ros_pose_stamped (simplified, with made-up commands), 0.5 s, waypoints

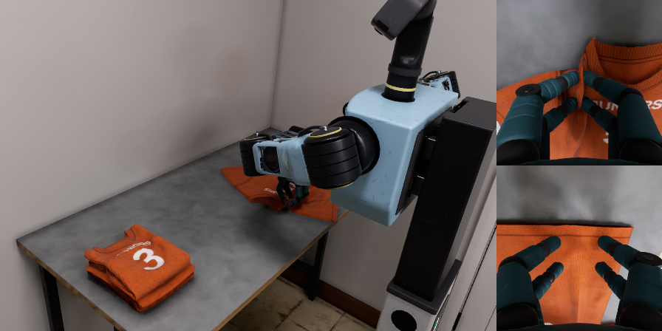R 350 -517 42, 0 0 -100, -100 -3 0, 41, tips 18 -29 131, 19 29 131, -19 29 131, -19 -29 131. L 360 -165 26, 0 1 -100, 100 0 0, 0, tips 19 9 129, 19 -7 129, -19 -8 129, -19 8 129. Base. Camera -219 893 747, 52 -72 -45, -79 -61 8
right_pose: {position: {x: 0.3503, y: -0.5165, z: 0.0416}, orientation: {x: 0.719, y: -0.695, z: -0.001, w: 0.000}}
right_gripper: {position: 0.0412}
right_thumb: {thumb_x: 0.0185, thumb_y: -0.0285, thumb_z: 0.1313}
right_index: {index_x: 0.0186, index_y: 0.0289, index_z: 0.1312}
right_middle: {middle_x: -0.0186, middle_y: 0.0285, middle_z: 0.1313}
right_ring: {ring_x: -0.0186, ring_y: -0.0285, ring_z: 0.1313}
left_pose: {position: {x: 0.3597, y: -0.1652, z: 0.0260}, orientation: {x: -0.706, y: -0.708, z: -0.001, w: 0.003}}
left_gripper: {position: 0.0000}
left_thumb: {thumb_x: 0.0186, thumb_y: 0.0092, thumb_z: 0.1292}
left_index: {index_x: 0.0186, index_y: -0.0068, index_z: 0.1287}
left_middle: {middle_x: -0.0186, middle_y: -0.0078, middle_z: 0.1292}
left_ring: {ring_x: -0.0186, ring_y: 0.0077, ring_z: 0.1290}
base: {forward: 0.0000, left: 0.0000, turn_left: 0.000}

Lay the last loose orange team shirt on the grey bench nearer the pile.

right_pose: {position: {x: 0.3505, y: -0.5159, z: 0.0156}, orientation: {x: 0.710, y: -0.704, z: 0.001, w: 0.002}}
right_thumb: {thumb_x: 0.0185, thumb_y: -0.0283, thumb_z: 0.1313}
right_index: {index_x: 0.0186, index_y: 0.0284, index_z: 0.1312}
right_middle: {middle_x: -0.0186, middle_y: 0.0282, middle_z: 0.1313}
right_ring: {ring_x: -0.0186, ring_y: -0.0281, ring_z: 0.1313}
left_pose: {position: {x: 0.3596, y: -0.1650, z: 0.0260}, orientation: {x: -0.706, y: -0.708, z: -0.001, w: 0.003}}
left_thumb: {thumb_x: 0.0187, thumb_y: -0.0146, thumb_z: 0.1143}
left_index: {index_x: 0.0186, index_y: 0.0276, index_z: 0.1023}
left_middle: {middle_x: -0.0186, middle_y: 0.0274, middle_z: 0.1022}
left_ring: {ring_x: -0.0186, ring_y: -0.0272, ring_z: 0.1020}
base: {forward: 0.0001, left: -0.0001, turn_left: 0.000}
